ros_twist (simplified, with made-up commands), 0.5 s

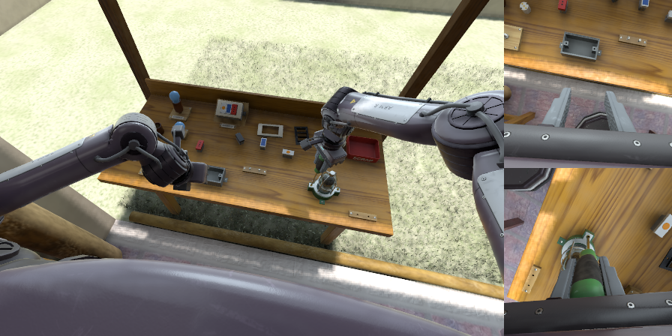R 599 -127 176, 0 0 -100, 83 56 0, 29. L 421 239 274, 42 4 -91, 10 -99 0, 44. Base. Head 11 57. Camera 125 16 844, 52 11 -84, 20 -98 0

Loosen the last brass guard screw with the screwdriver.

right_twist: {linear: {x: -0.001, y: 0.001, z: 0.001}, angular: {x: 0.00, y: -0.01, z: -1.99}}
right_gripper: {position: 0.000}
left_twist: {linear: {x: -0.001, y: 0.000, z: 0.000}, angular: {x: 0.00, y: 0.00, z: 0.00}}
left_gripper: {position: 0.044}
cmd_vel: {linear: {x: 0.000, y: 0.000}, angular: {z: 0.000}}
head: {pan: 0.00, tilt: 0.00}
